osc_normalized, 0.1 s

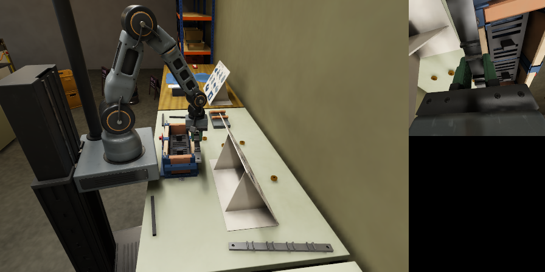R 368 54 170, 0 0 -100, -98 20 0, 24. Base. Camera 161 -771 682, 24 82 -51, 96 -27 2

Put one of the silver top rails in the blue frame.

[0.001, 0.000, 0.003, 0.000, 0.000, 0.000, 1.00, 0.000, 0.000, 0.000]
